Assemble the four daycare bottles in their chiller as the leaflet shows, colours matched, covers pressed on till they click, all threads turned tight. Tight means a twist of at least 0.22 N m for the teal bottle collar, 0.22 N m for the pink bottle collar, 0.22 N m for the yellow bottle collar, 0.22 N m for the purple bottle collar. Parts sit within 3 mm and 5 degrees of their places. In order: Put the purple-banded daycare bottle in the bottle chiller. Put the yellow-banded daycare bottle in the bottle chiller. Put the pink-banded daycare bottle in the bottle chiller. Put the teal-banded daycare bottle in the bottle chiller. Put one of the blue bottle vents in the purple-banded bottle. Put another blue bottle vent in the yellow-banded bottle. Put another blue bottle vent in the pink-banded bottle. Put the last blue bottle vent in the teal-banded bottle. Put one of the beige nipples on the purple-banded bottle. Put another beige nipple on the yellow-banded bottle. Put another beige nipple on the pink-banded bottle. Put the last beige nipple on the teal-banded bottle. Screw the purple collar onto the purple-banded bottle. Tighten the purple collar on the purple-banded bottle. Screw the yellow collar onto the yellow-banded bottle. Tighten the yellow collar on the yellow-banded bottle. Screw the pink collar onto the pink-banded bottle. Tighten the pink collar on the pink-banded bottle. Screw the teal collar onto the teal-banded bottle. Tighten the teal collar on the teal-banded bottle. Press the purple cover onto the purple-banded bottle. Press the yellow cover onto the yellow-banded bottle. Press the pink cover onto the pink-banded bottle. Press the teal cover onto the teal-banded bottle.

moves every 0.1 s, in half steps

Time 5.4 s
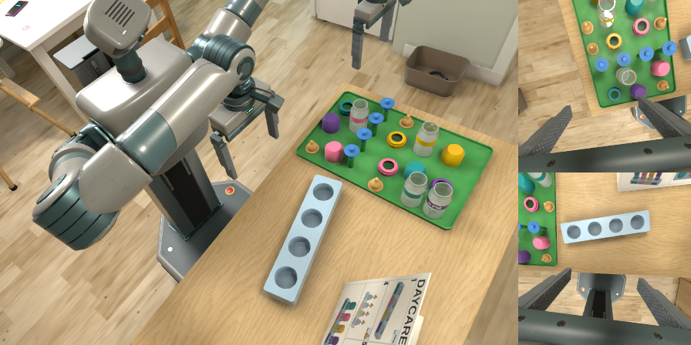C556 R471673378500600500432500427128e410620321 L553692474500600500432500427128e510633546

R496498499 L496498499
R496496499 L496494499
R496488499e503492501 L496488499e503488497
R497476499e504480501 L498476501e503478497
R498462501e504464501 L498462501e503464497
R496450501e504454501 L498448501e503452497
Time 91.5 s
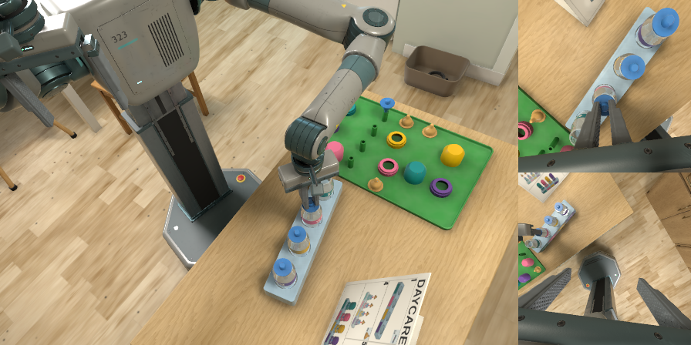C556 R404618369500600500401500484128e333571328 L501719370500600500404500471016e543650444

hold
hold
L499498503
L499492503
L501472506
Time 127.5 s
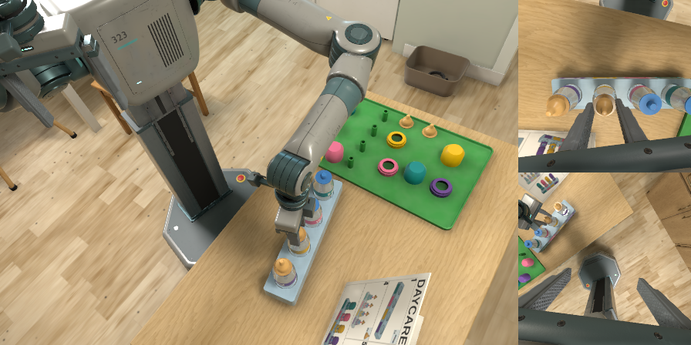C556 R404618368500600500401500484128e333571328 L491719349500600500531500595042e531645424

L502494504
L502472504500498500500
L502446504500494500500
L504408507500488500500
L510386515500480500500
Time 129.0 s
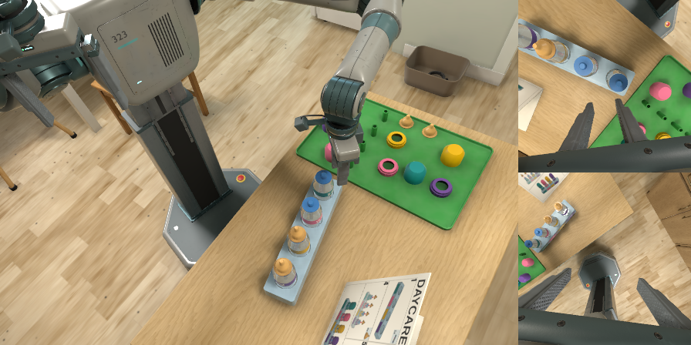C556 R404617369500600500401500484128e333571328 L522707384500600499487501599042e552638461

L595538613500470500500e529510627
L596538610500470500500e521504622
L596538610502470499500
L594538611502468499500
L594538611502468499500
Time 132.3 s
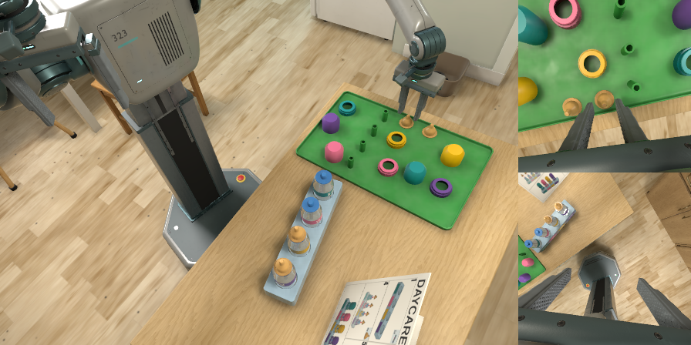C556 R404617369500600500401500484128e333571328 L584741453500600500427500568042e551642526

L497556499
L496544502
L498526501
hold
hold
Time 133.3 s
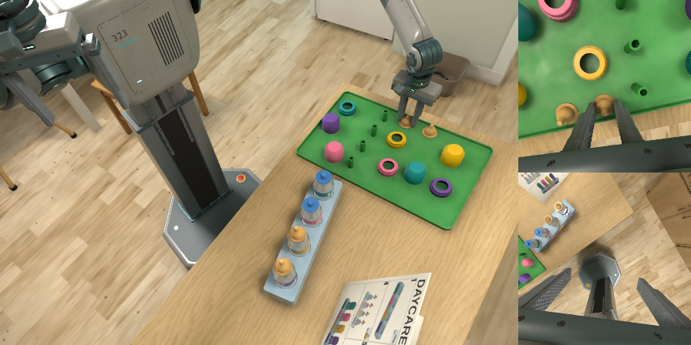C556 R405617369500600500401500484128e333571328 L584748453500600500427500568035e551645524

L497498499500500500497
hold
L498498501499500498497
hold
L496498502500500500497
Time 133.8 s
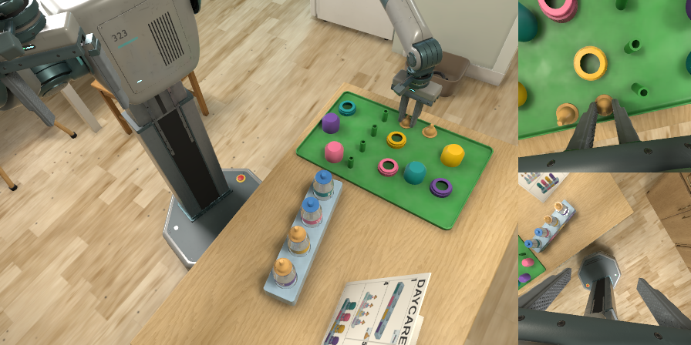C556 R404617369500600500401500484128e333571328 L584748453500600500427500568027e551645524

L496498502500500500500
hold
hold
L497472499
L492444493
L479414473
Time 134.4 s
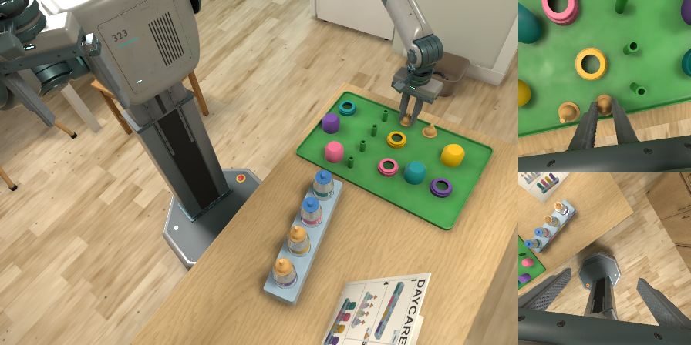C556 R405617369500600500401500484128e333571328 L584744453500600500427500568026e551644525

L462400450e508472489
L444404423e514478466
L429416404e518488443
L420434391e520496426
L413448383
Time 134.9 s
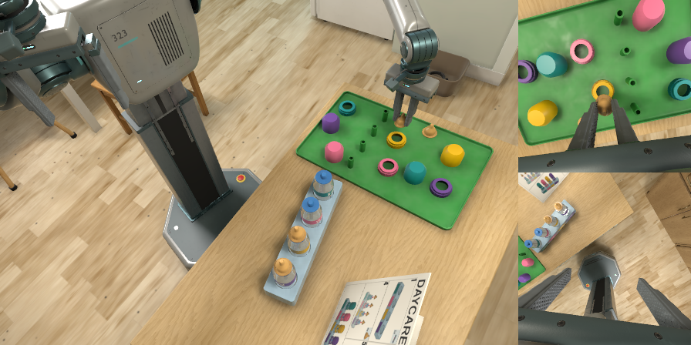C556 R404618369500600500401500484128e333571328 L572728436501600500427500568026e554640519

L413458381
L410464380
L408468381
L403470384
L397472387e503506385
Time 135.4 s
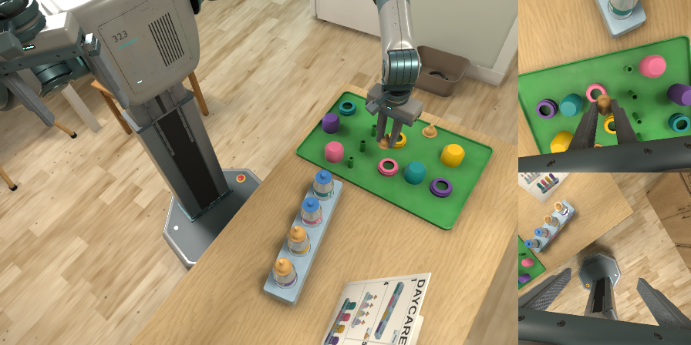C556 R404617369500600500401500484128e333571328 L555722413500600500427500568026e556642500

L393472391e498502381
L389472396
L384472400
L381474407
L378474410
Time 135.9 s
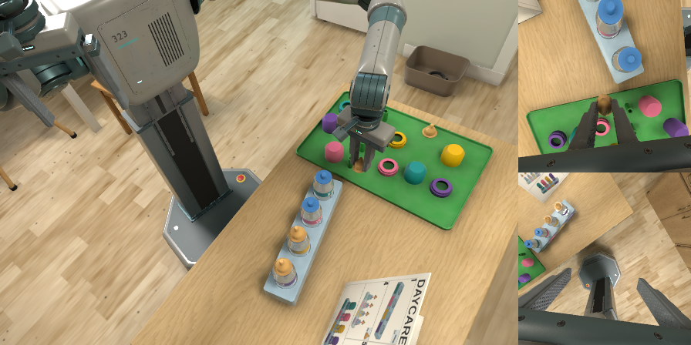C556 R404617369500600500401500484128e333571328 L533717393500600500427500568026e555643477

L376474411
L375474412e467498377
L376476414
L378480418
L395490429
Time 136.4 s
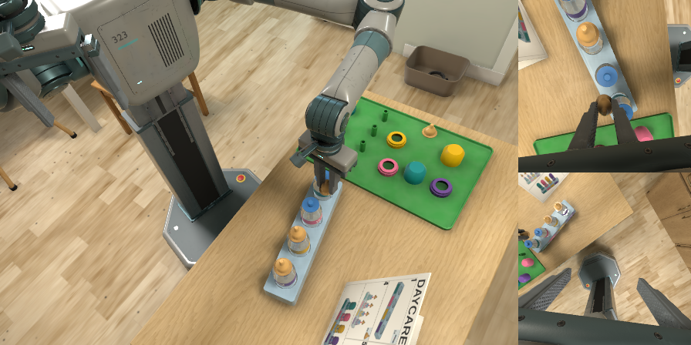C556 R404618369500600500401500484128e333571328 L510712376500600500427500568026e549643453

L416498443498500501500
L448504466
L474502484
hold
L496498502
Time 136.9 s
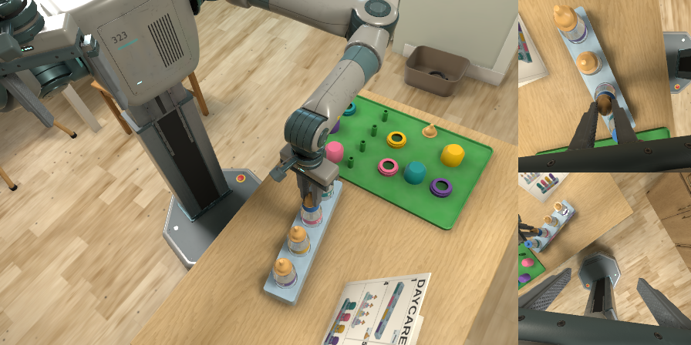C556 R404617369500600500401500484128e333571328 L501713369500600500427500568026e544645443

hold
hold
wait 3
L500498504
hold
hold
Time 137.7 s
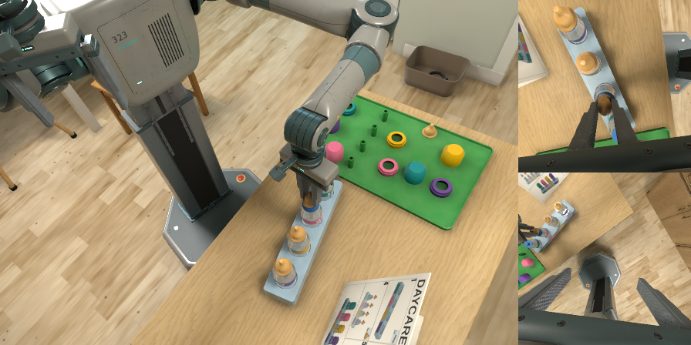C556 R404618369500600500401500484128e333571328 L501713369500600500427500568026e544645443

hold
L500512504
L500524504
L500528504
L500522504
L499516503
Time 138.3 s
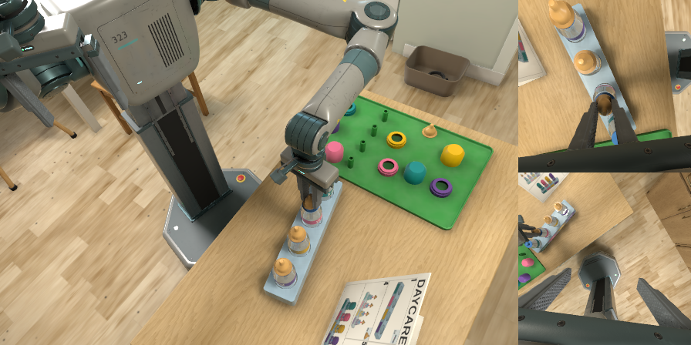C556 R404618369500600500401500484128e333571328 L501716370500600500427500568027e544647444

L499512503
L499512503500500500496
L499512503500500500509
hold
L499502503500500500509
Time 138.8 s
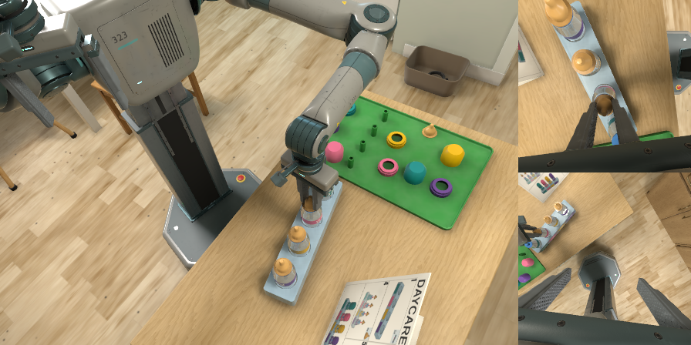C556 R404618368500600500401500484128e333571328 L501719370500600500427500568029e544648444

L499500503500500500509
L499498503500500500509
L499498503500500500509
L499498503500500500509
L501498502500500500509
L501498502500500500509
L501498502500500500509
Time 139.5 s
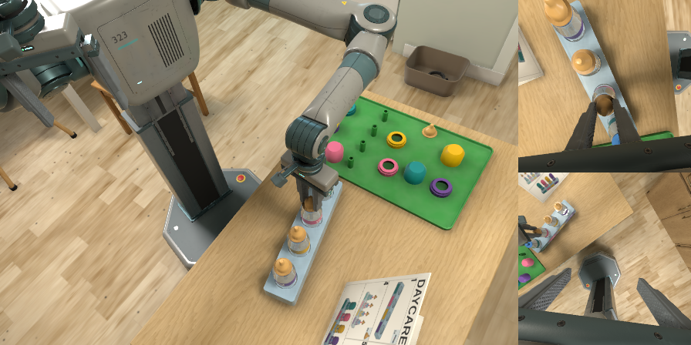C556 R404618369500600500401500484128e333571328 L501719370500600500427500568031e544648444

L499498503500500500509
L499498503500500500509
hold
L499498503500500500509
L499498503500500500510
hold
L499494503
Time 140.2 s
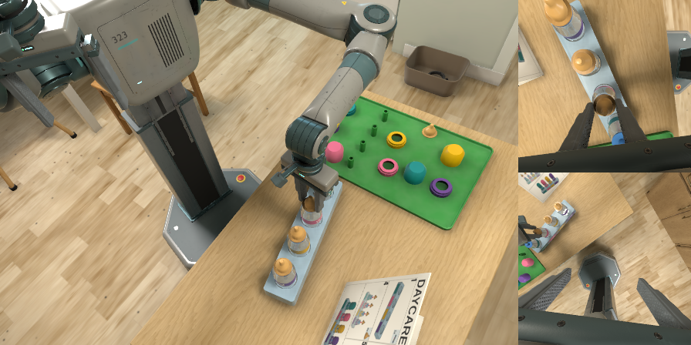C556 R404618369500600500401500484128e333571328 L501719370500600500427500568042e543648444

L499472503
L505446506
L527428522
L555428544
L585458566e543466581
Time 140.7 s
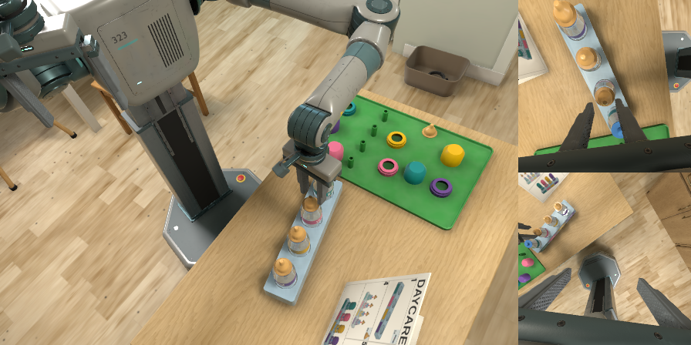C556 R404618368500600500401500484128e333571328 L504710372500600500427500568042e546643446

L608490581
L617518590500500500500
L624530593
L624532593
L624534593
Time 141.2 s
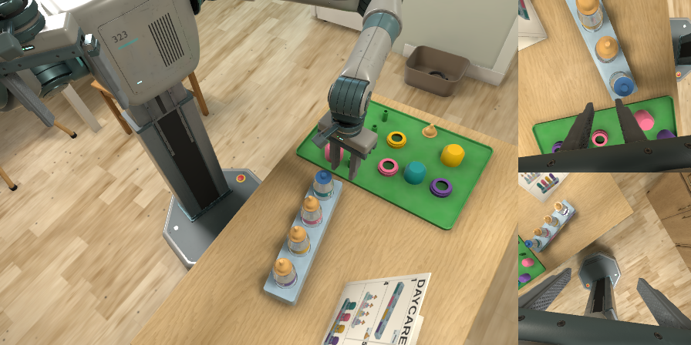C556 R404617369500600500401500484128e333571328 L526712388500600500427500568042e554642469

L623532591
L624534593e513498606
L624532593e508496602
L624532593e505494595
L623532591e501498588
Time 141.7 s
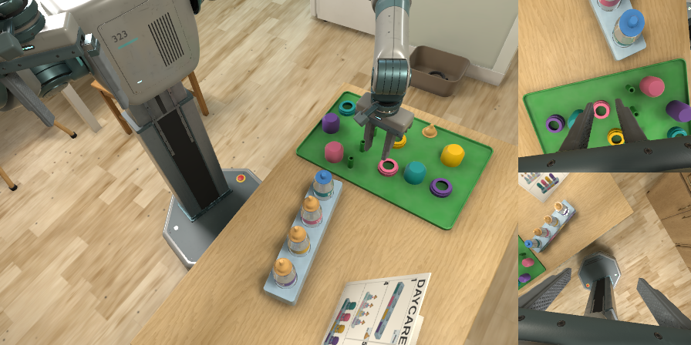C556 R404617369500600500401500484128e333571328 L550718406500600500427500568042e557642491

L623534591e498498582
L623532591
L624532593
L622532594
L621534592
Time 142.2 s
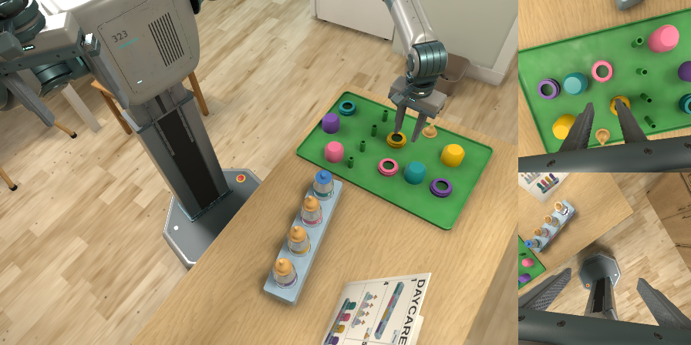C556 R404617369500600500401500484128e333571328 L575725424499600500427499568042e556642506

L621532592
L616534588
L598536575e496508514
L573538557e498508501
L543530534
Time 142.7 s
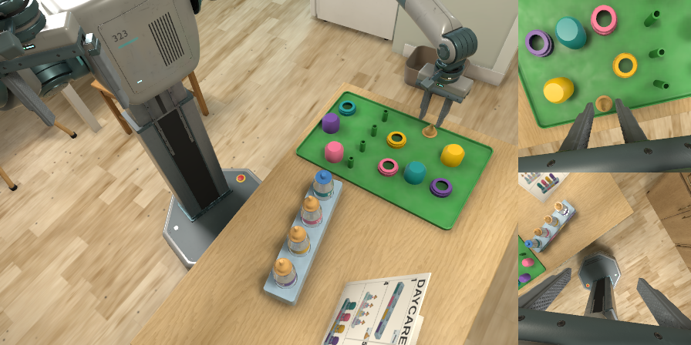C556 R405617369500600500401500484128e333571328 L596733440499600500427499568042e555643511

hold
hold
hold
L498496501
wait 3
L497496499
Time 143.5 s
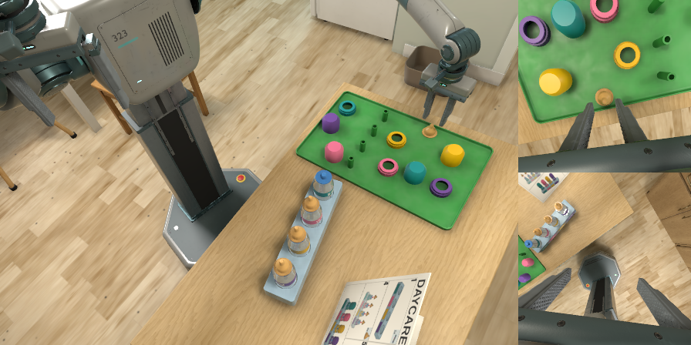C556 R405617369500600500401500484128e333571328 L599735442500600500427500568042e555643511

L496496497
hold
hold
hold
hold
L496516500
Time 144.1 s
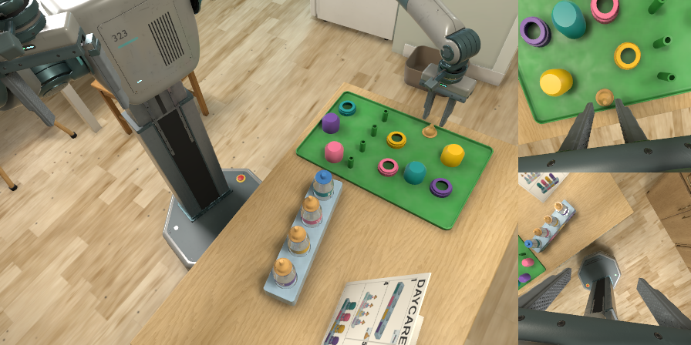C556 R404617369500600500401500484128e333571328 L599735441500600500427500568042e555643511

L496536502
L496556502
L498564501
L498556501
L498544501
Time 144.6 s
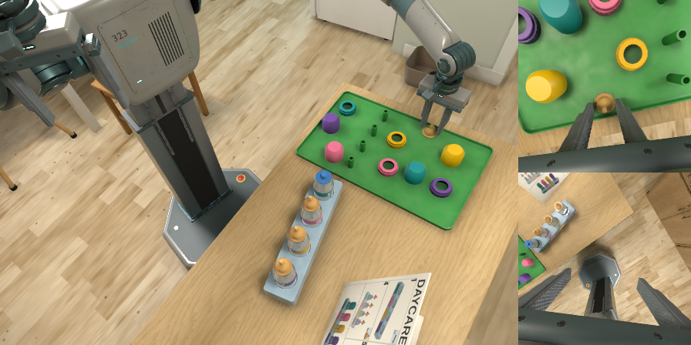C556 R405617369500600500401500484128e333571328 L599746441500600500427500568042e554648508

L498526501
hold
hold
L496498502500500500497
L498496501500500500496
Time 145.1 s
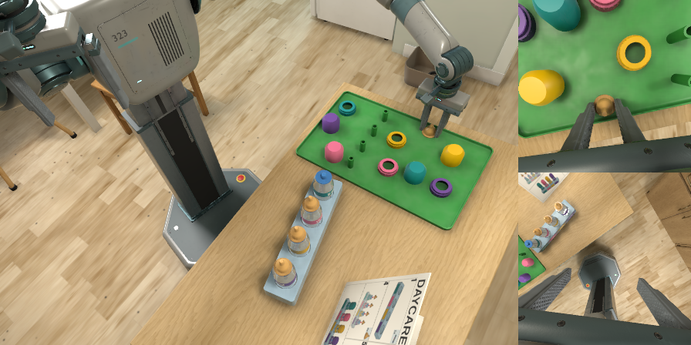C556 R404617369500600500401500484128e333571328 L599748441500600500427500568038e554650507

hold
L498496501500500500497
hold
L496498500500500500497
hold
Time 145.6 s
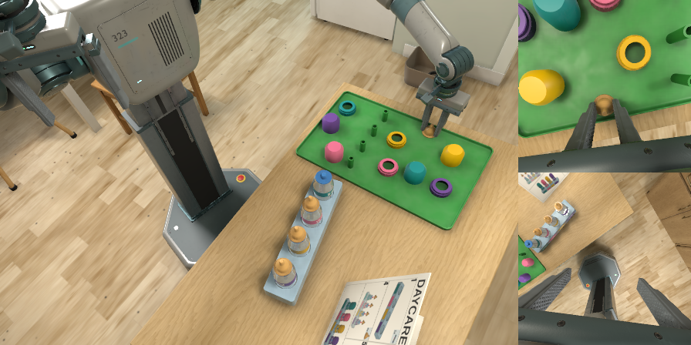C556 R404617369500600500401500484128e333571328 L599748441500600500427500568032e554650507

L497498499500500500497
hold
L498496501
hold
hold
L498498501499500498497
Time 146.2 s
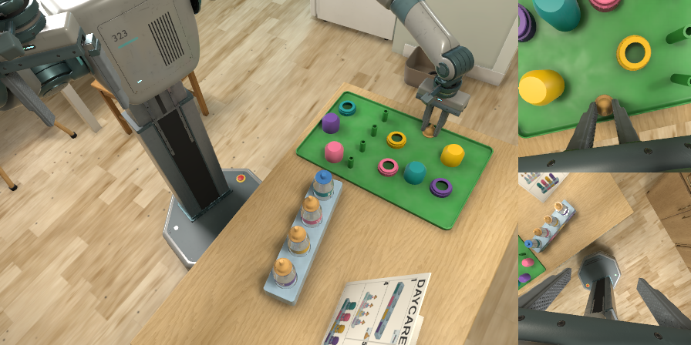C556 R405617369500600500401500484128e333571328 L599748441500600500427500568027e554650507

L498498501499500498509
L498498501499500498497
L496498502500500500500
hold
hold
hold
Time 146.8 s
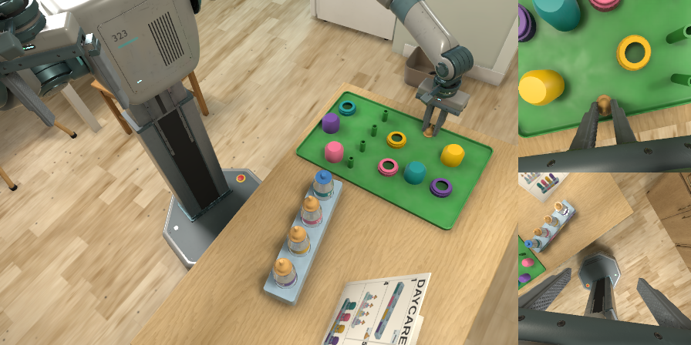C556 R404617369500600500401500484128e333571328 L599748442500600500427500568024e554650508

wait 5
L495476498
L488452495
L462430479
L433424463e506466511
L405428448
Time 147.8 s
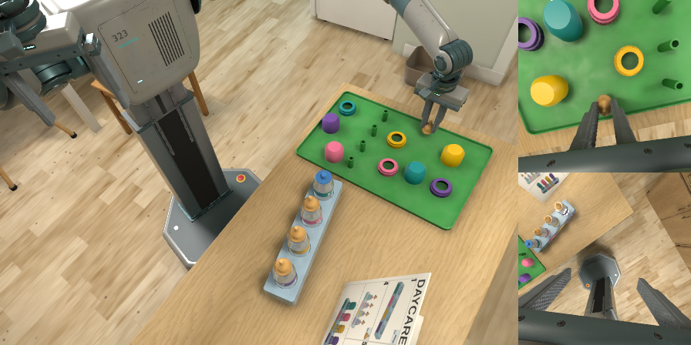C556 R405617369500600500401500484128e333571328 L595740439500600500427500568023e554646510

L389438439
L381448434
L378454431
L377458429
L378458431e506496452
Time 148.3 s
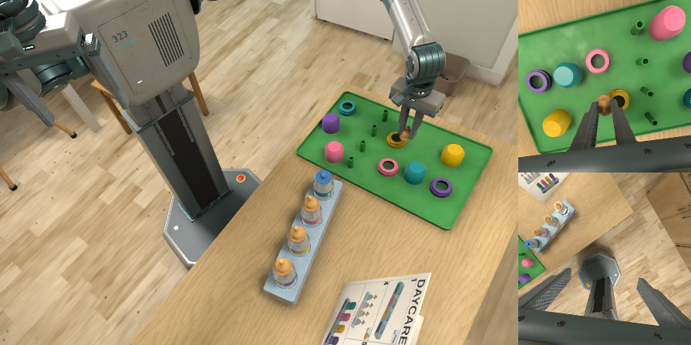C556 R404617369500600500401500484128e333571328 L573730426501600500427501568023e555643508

L378458431e506498443
L378458431e506496438
L376460432
L376460432
L378458431
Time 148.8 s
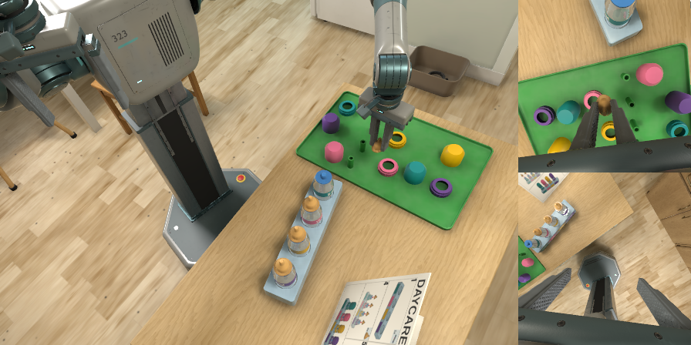C556 R404617369500600500401500484128e333571328 L549722412500600500427500568023e556643497

L378458431
L378458431
L378460431e491496392
L378462431
L381466434
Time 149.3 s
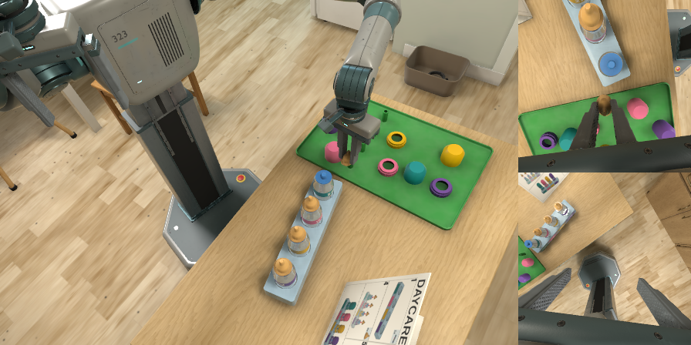C556 R404617369500600500401500484128e333571328 L526715398500600500427500568023e556643478

L396478444
L419492457
L448500475
hold
L490500498
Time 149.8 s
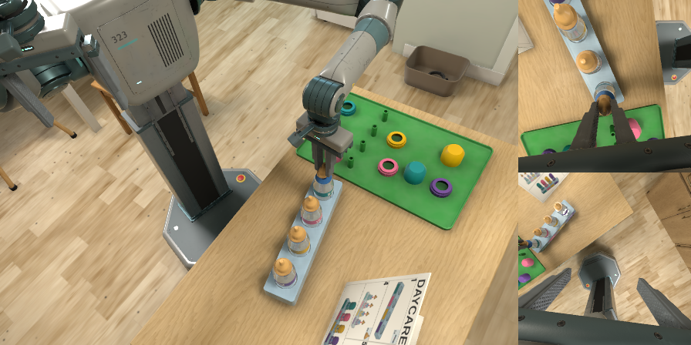C556 R404618368500600500401500484128e333571328 L511713390500600500427500568023e553644464

hold
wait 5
L501498502
hold
hold
L499498503
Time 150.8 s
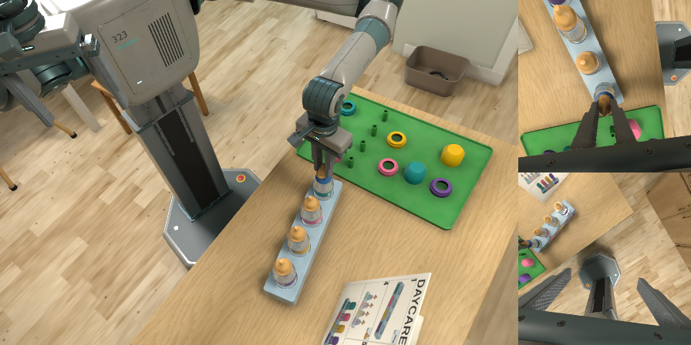C556 R404617369500600500401500484128e333571328 L511713390500600500427500568023e553644464

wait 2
L499512503
L499524503
L499528503
L498522501
L498514501
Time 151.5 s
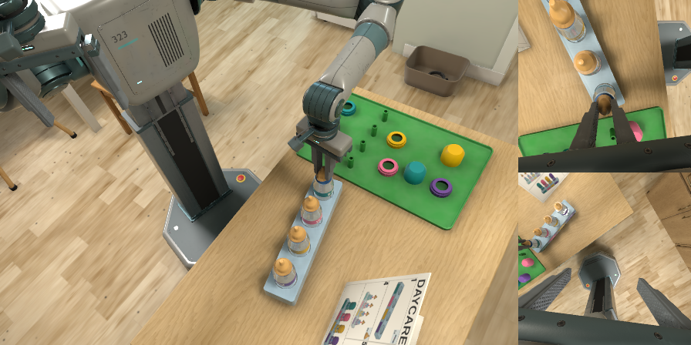C556 R404617369500600500401500484128e333571328 L511716390500600500427500568024e552646465

L499512503
L499514503500500500496
L499516503
hold
hold
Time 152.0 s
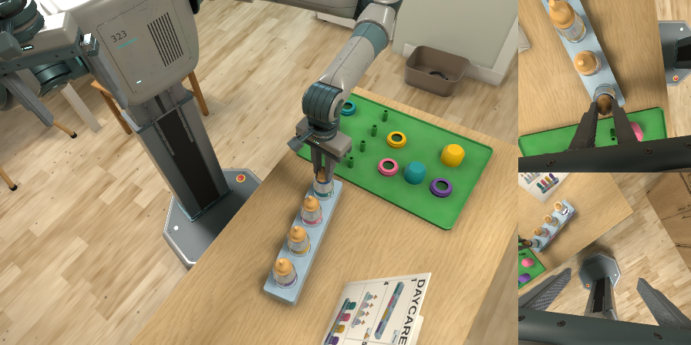C556 R404617369500600500401500484128e333571328 L511717390500600499427500568026e552646464

L500516504500500500509
L500516504500500500509
L500512504500500500509
L500506504500500500509
hold
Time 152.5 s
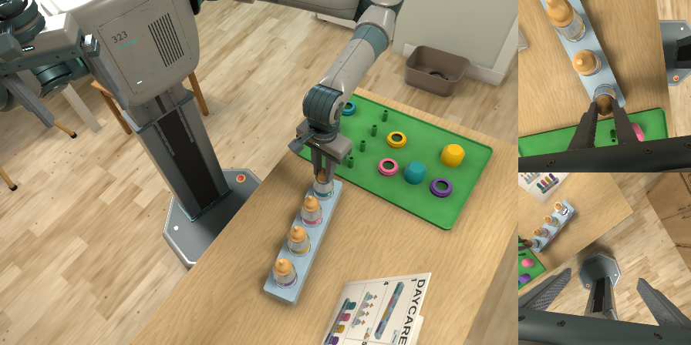C556 R404618369500600500401500484128e333571328 L511719390500600500427500568027e552647465

L499502503500500500509
hold
L498498501500500500515
hold
L498494501
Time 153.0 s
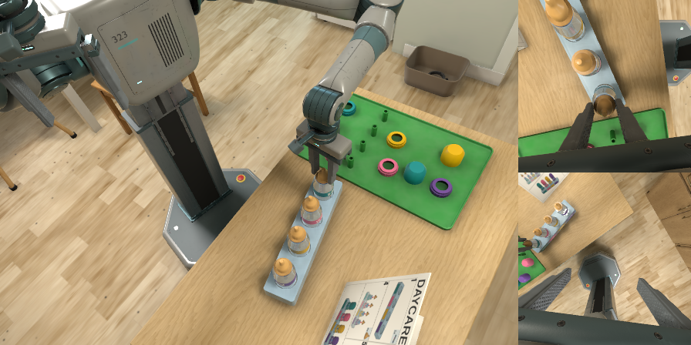C556 R404617369500600500401500484128e333571328 L511719390500600500427500568042e552648465

L499472503500498500500
L502444504500494500500
L514410506500484500500
L532396510500474500500
L567424516500466500500e516450535
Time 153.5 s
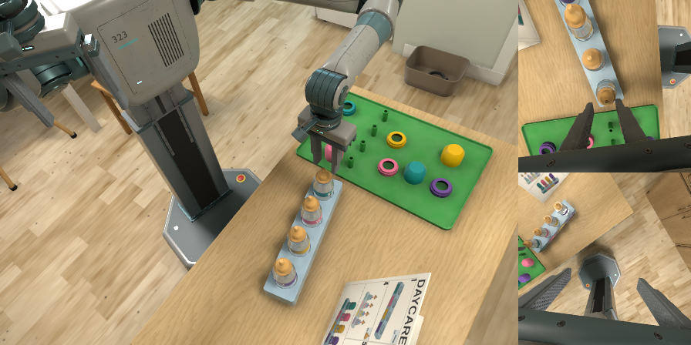C556 R404617369500600500401500484128e333571328 L514706391500600500421500562042e553642466

L601470524500464500500e516474557
L628512528502462499500
L638534527500462500500
L643544522500460500500
L643548518500460500513
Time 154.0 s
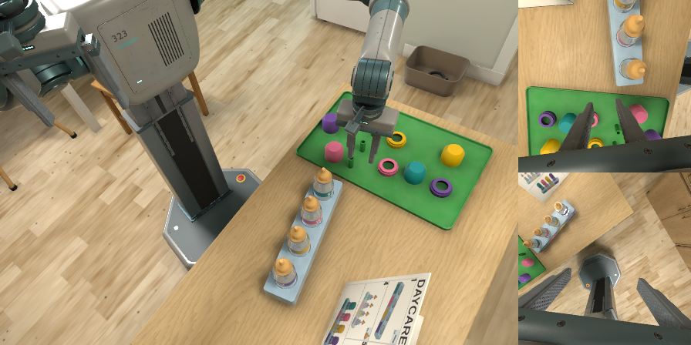C556 R404617369500600500401500484128e333571328 L538709395499600500408499539045e556640477

L643548510499462498500
L642548504499462498500
L644548499499462498500
L645546492499460498500e495512473
L642548486501460497500
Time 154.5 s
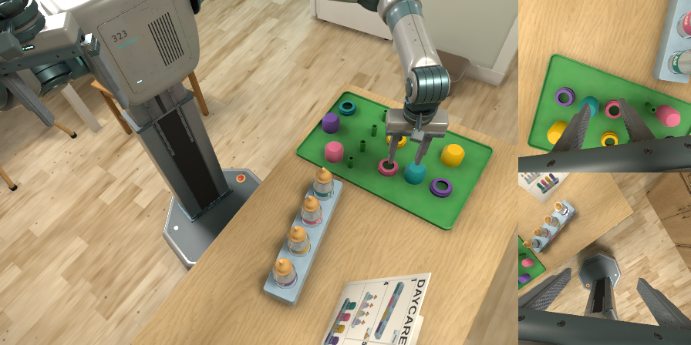C556 R404617369500600500401500484128e333571328 L567719395498600500401498514055e556643480

L641548480500462496500
L634554475500462496500
L625560475498464496500
L593566478498474496500
L559566487
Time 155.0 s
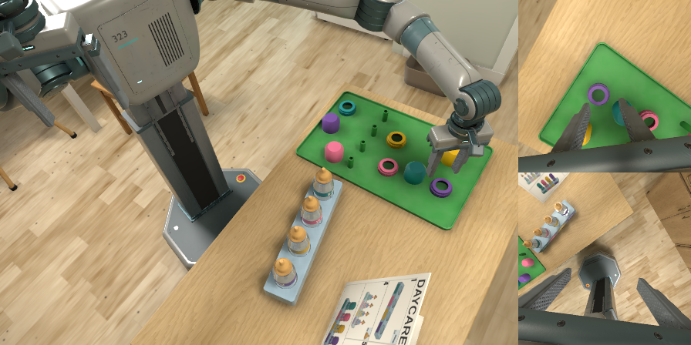C556 R404617369500600500401500484128e333571328 L591730391499600500400499491055e552648467

L528550492
hold
hold
hold
hold
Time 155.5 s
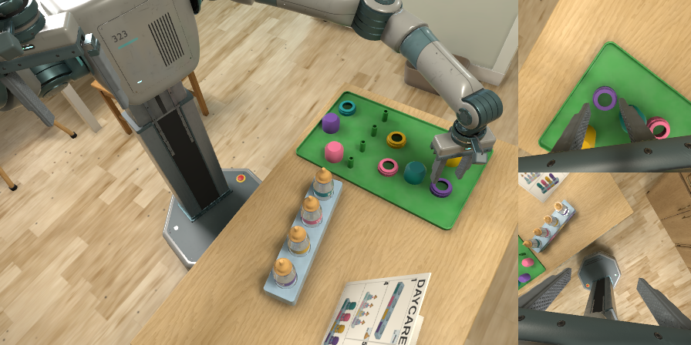C556 R404617369500600500401500484128e333571328 L594735390500600500401500490055e550651463

hold
hold
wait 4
L496514502
L496530502
L496548502
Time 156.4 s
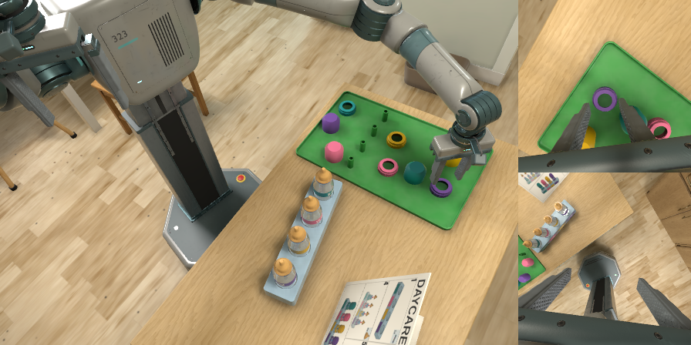C556 R404617369500600500401500484128e333571328 L593737390500600500401500490055e550652462

L496554502
L496548502
L496538502
hold
hold
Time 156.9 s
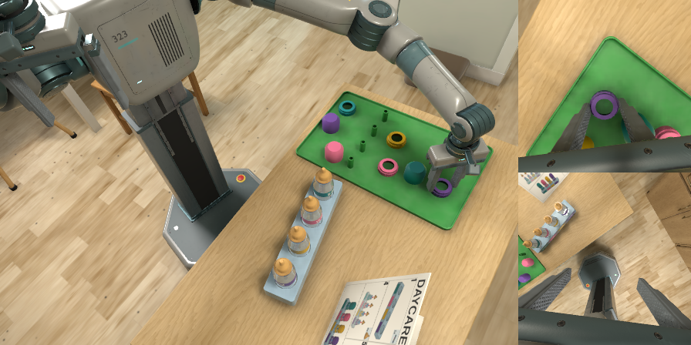C556 R404617369500600500401500484128e333571328 L593746390500600500401500490055e548657460

hold
L498500501500500500460
L498500501500500500460
L498500501500500500460
L496500502500500500490
L496500502500500500490
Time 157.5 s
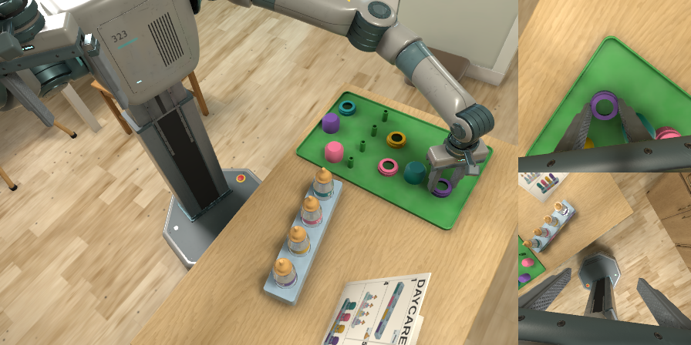C556 R404617369500600500401500484128e333571328 L593746390500600500401500490050e548657459

L496500502500500500490
hold
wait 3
L490478498500496500500e504486498
L477456492500492500500e510476502
L451436476500484500500e513468507
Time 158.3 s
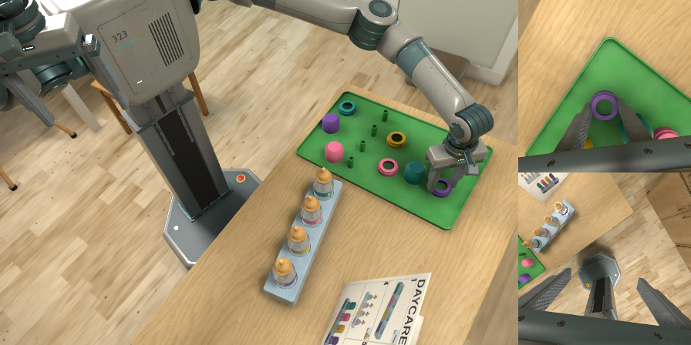C556 R404618369500600500401500484128e333571328 L592745389500600500401500488050e549655460

L420428461500480500500e510472502
L394436449501476502500e503478494
L382442440501474502500e497482481
L376450436501472502500e492486468
L373454436501472502500
